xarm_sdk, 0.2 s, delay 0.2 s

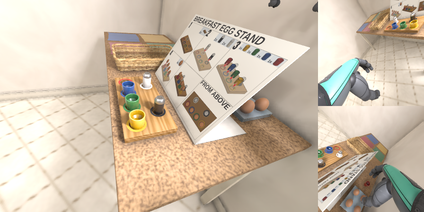R 510 -419 1130, 0 0 -100, 98 19 0, 68, tips 15 5 125, 24 88 126, 6 89 125, -10 40 66, -21 39 60. L 393 368 988, 1 -1 -100, -94 34 -1, 62, tips 15 -8 124, 24 -85 126, 6 -85 125, -10 -41 66, -22 -39 59. Base. Head -18 20. Camera 252 -29 1104, 70 -29 -65, -29 -95 11
right.set_servo_cartesian([510.1, -418.7, 1129.5, -179.7, -0.1, 100.7])
right.set_gripper_position(605)
right.move_thumb(14.6, 5.0, 124.5)
right.move_index(23.8, 88.1, 125.6)
right.move_middle(6.4, 88.5, 125.4)
right.move_ring(-9.9, 40.2, 65.8)
right.move_little(-21.2, 38.8, 59.7)
left.set_servo_cartesian([392.6, 367.6, 988.3, -179.3, -0.4, -110.0])
left.set_gripper_position(553)
left.move_thumb(15.0, -7.9, 124.5)
left.move_index(24.1, -85.5, 125.5)
left.move_middle(6.3, -85.2, 125.1)
left.move_ring(-10.2, -40.6, 66.1)
left.move_little(-21.7, -38.8, 59.3)
base.move(0.0, 0.0, 0.0)
head.move(-18.0, 20.1)

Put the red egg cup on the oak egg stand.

right.set_servo_cartesian([532.1, -478.7, 1102.7, -179.6, -0.2, 99.5])
right.set_gripper_position(607)
right.move_thumb(14.7, 4.6, 124.5)
right.move_index(23.8, 88.3, 125.6)
right.move_middle(5.8, 88.3, 125.4)
right.move_ring(-10.0, 40.1, 65.7)
right.move_little(-20.9, 38.7, 59.8)
left.set_servo_cartesian([392.5, 367.7, 988.2, -179.4, -0.4, -110.0])
left.set_gripper_position(552)
left.move_thumb(15.0, -7.8, 124.4)
left.move_index(24.0, -85.0, 125.5)
left.move_middle(6.3, -85.3, 125.2)
left.move_ring(-10.3, -40.8, 65.8)
left.move_little(-21.4, -38.7, 59.3)
